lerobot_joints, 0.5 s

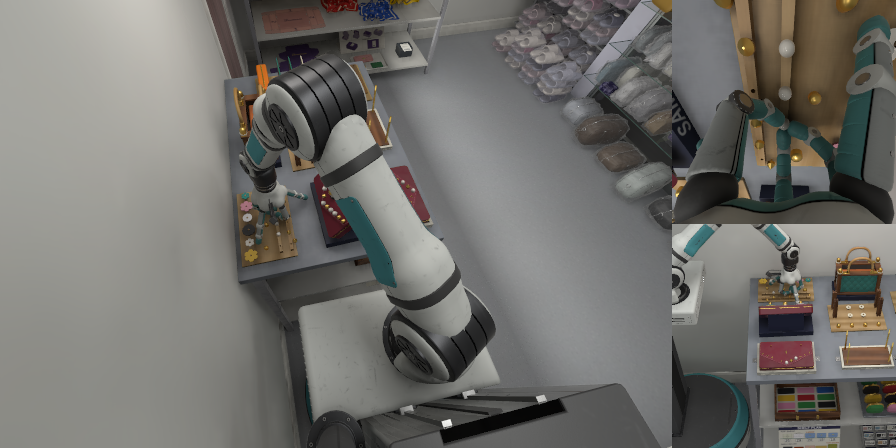R joints -28 46 100 0 35 -11, 538 260 19, 0 0 -100, 78 63 0, 9, tips 0 -12 132, 104 -34 137, 7 10 133, -8 10 133, -105 -34 136. Torso joints 755. Base. Head -12 60. Camera 8 175 824, 49 -10 -87, -21 -98 0
{"j1.pos": -28.4, "j2.pos": 45.6, "j3.pos": 99.6, "j4.pos": 0.2, "j5.pos": 34.8, "j6.pos": -10.7, "grip.pos": 6, "thumb_x.pos": 0.0, "thumb_y.pos": -12.4, "thumb_z.pos": 132.3, "index_x.pos": 103.6, "index_y.pos": -33.7, "index_z.pos": 137.0, "middle_x.pos": 7.2, "middle_y.pos": 10.0, "middle_z.pos": 132.9, "ring_x.pos": -7.6, "ring_y.pos": 9.8, "ring_z.pos": 132.5, "little_x.pos": -104.8, "little_y.pos": -34.1, "little_z.pos": 136.4, "t1.pos": 755.2, "forward.pos": 0.0, "left.pos": 0.0, "turn_left.pos": 0.0, "pan.pos": -11.8, "tilt.pos": 60.0}

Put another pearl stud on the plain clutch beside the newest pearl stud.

{"j1.pos": -28.4, "j2.pos": 42.2, "j3.pos": 100.5, "j4.pos": 0.0, "j5.pos": 37.3, "j6.pos": -8.2, "grip.pos": 3, "thumb_x.pos": 0.0, "thumb_y.pos": -10.7, "thumb_z.pos": 130.8, "index_x.pos": 102.2, "index_y.pos": -33.6, "index_z.pos": 137.3, "middle_x.pos": 6.1, "middle_y.pos": 9.0, "middle_z.pos": 131.3, "ring_x.pos": -6.3, "ring_y.pos": 8.7, "ring_z.pos": 130.9, "little_x.pos": -106.1, "little_y.pos": -34.5, "little_z.pos": 135.2, "t1.pos": 755.3, "forward.pos": 0.2, "left.pos": -0.1, "turn_left.pos": 0.0, "pan.pos": -11.8, "tilt.pos": 60.0}
